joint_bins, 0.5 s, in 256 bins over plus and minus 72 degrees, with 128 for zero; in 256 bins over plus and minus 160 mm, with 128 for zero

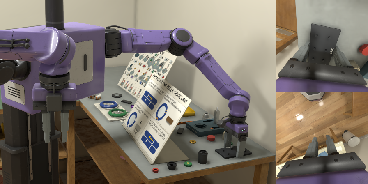R joints 156 65 36 115 80 108 -135, 430 -322 338, 0 0 -100, 68 74 0, 28. L joints 98 60 38 67 100 60 -139, 495 538 14, 0 0 -100, -88 47 0, 75. Torso joints 790. Base. Camera 1122 -895 742, -59 75 -31, 78 63 4

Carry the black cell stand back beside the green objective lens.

128 128 128 128 128 128 128 77 128 128 128 128 128 128 128 246 128 128 128 128
